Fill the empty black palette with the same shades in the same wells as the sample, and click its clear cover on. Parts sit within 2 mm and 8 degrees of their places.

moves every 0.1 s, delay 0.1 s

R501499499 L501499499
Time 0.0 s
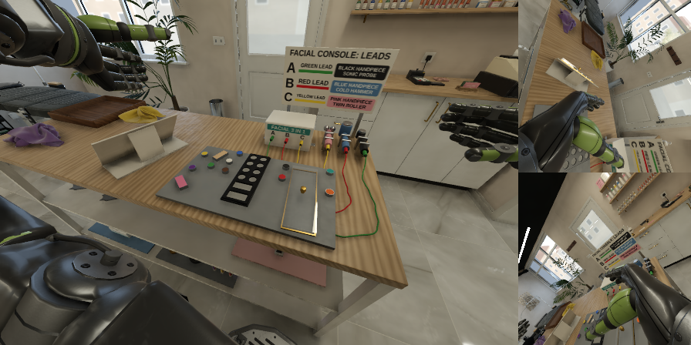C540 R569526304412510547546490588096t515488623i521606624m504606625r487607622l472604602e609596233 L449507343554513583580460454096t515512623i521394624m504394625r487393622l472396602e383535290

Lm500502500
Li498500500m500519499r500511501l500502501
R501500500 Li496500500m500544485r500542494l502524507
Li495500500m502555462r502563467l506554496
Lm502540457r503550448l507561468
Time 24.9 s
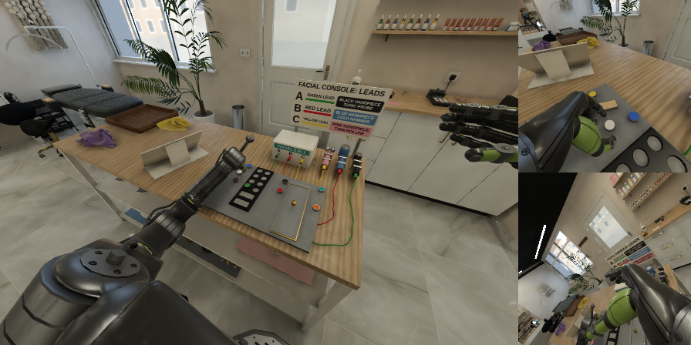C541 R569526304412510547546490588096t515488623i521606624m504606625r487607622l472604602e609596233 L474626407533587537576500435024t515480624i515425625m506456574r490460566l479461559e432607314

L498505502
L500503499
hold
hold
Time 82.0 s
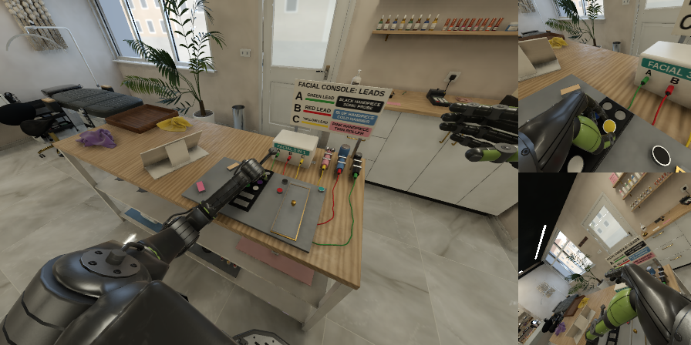C541 R569526304412510547546490588096t515488623i521606624m504606625r487607622l472604602e609596233 L502631399544585529556500417013t516474624i516435625m507457570r490460561l479461555e441612312

Lt500501500i500497500l500500502
Li499496501m500500502r500499503l500500503
L499499499m500500502r500500502
Lt499501500m500500502r500500502l500500502
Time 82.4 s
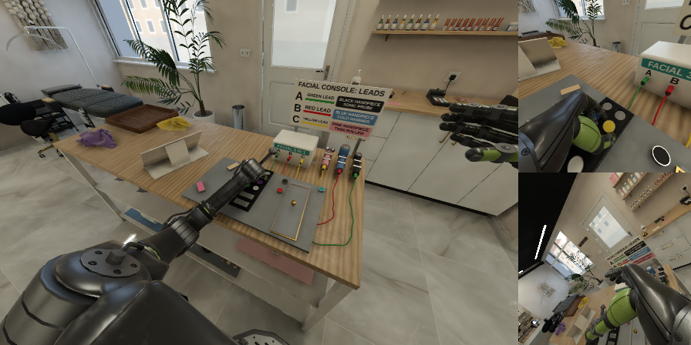C541 R569526304412510547546490588096t515488623i521606624m504606625r487607622l472604602e609596233 L502631399544585529556500417016t516475624i515431625m507457572r490460564l479461558e441612312

Lr500500502
hold
L500496499
L500491499m500500501
L495486498500499500500t500505501i500495500
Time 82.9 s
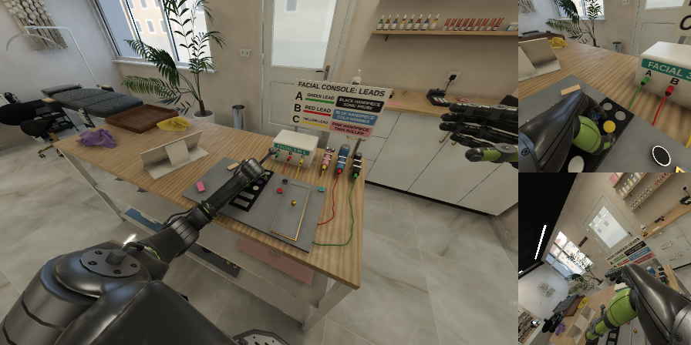C541 R569526304412510547546490588096t515488623i521606624m504606625r487607622l472604602e609596233 L502630399544585529556500417017t515476624i515430626m507457573r491460566l479461559e441612312

L483485497500498501500
L471487495500496501500t500504500
L460491493500495500500e471496494
L453495493500495500500
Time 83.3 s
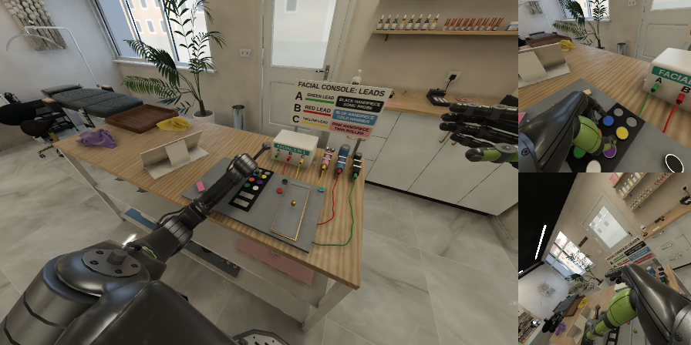C541 R569526303412510547546490588096t515488623i521606624m504606625r487607622l472604602e609596233 L492625398542585531559500419024t515480625i515425626m507457574r491460566l479461559e437611312

L451499493499495501500
L456502493499495501500
L467504495500496500500
L480506496500498500500
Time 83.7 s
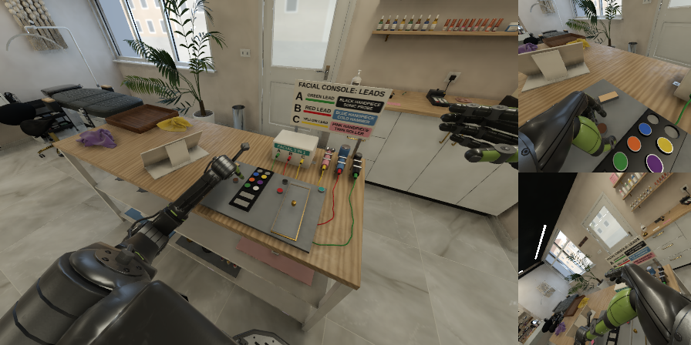C541 R569526304412510547546490588096t515488623i521606624m504606625r487607622l472604602e609596233 L473625395539585534565500424024t515481624i515425626m507457574r491460566l479461559e422609306

L491506497
L498504499
L500502499
L500501499
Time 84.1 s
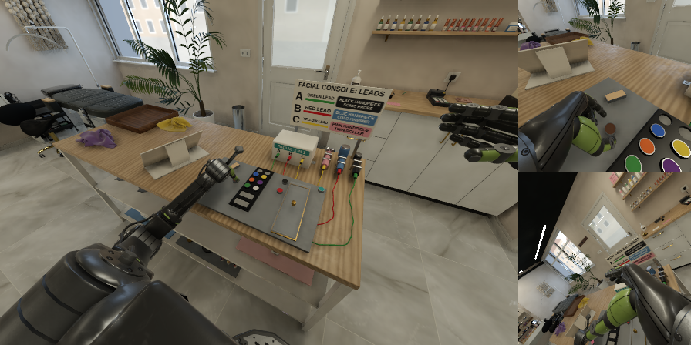C541 R569526304412510547546490588096t515488623i521606624m504606625r487607622l472604602e609596233 L469628395539586534566500425024t515481624i515425626m507457574r491460566l479461559e418610303

hold
hold
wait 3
L501498498
hold
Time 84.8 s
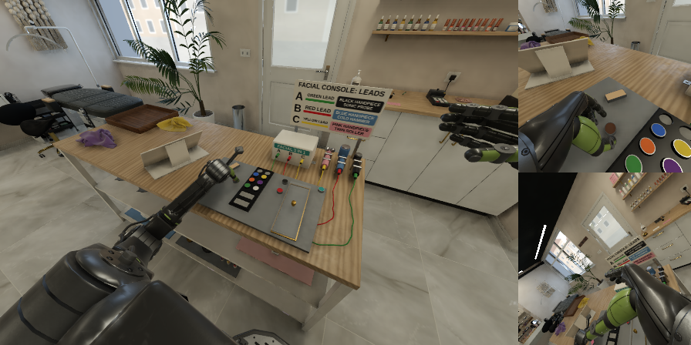C541 R569526304412510547546490588096t515488623i521606624m504606625r487607622l472604602e609596233 L469628395539586534566500425024t515481624i515425626m507457574r491460566l479461559e418610303

hold
L501503501
L503508503t500498500i500502500
L502509502t501494499i501506499m500500499r500500499
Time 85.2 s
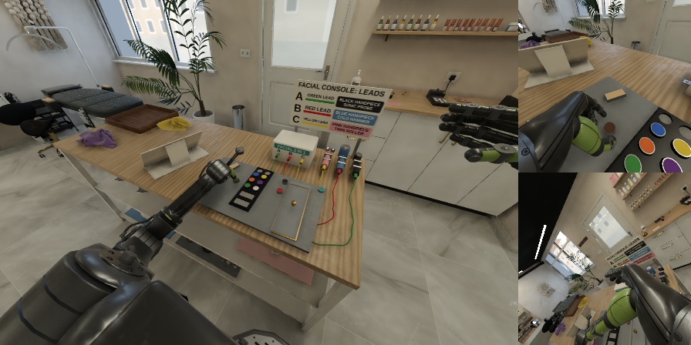C541 R569526304412510547546490588096t515488623i521606624m504606625r487607622l472604602e609596233 L470630395539586534566500425024t515480624i515426626m507457574r491460566l479461559e420610303

L501508501t500495500i500506500m499500500r499500500
L500507499t500497500i500504500
L500503499t500496499i500504499m500500499r500500499l500500499e499499501
L500500499t500497500i500505500m500499500r500500501l500500501
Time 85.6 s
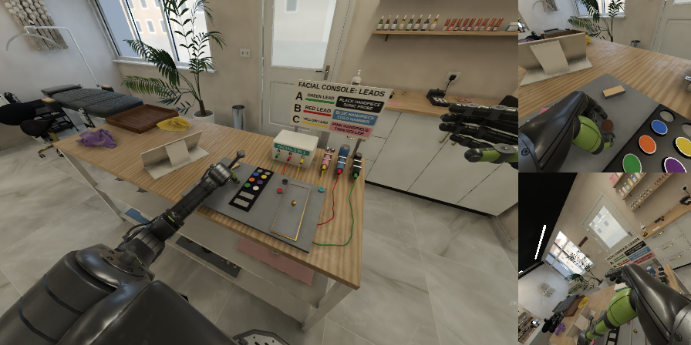C541 R569526304412510547546490588096t515488623i521606624m504606625r487607622l472604602e609596233 L470634396539586534566500425016t515475624i515432625m506457574r490460566l479461559e420611303

Lt500497500
L500499499t500498501r500500501l500500501
Lt500501500
Lt500496499i500506498r500500499l500500499
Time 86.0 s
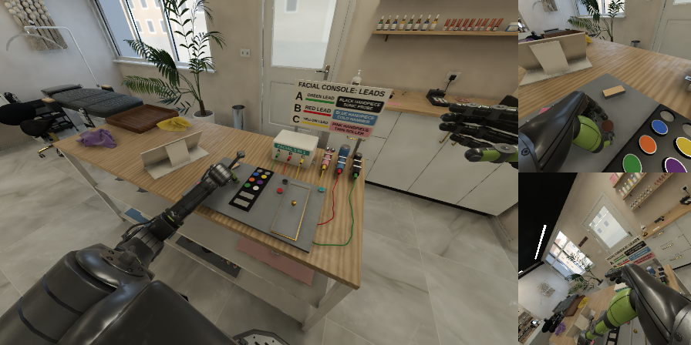C541 R569526304412510547546490588096t515488623i521606624m504606625r487607622l472604602e609596233 L470634396539586534566500425013t515473624i515434626m506456574r490460567l478461560e420611303

Lt501492498i501510497m500500497r500500497l501500497
L500498499t501489498i501511497
L500491499t501489497m500500497r500500497l501499497
L502484500t501489497m500500497r500500497l501500497
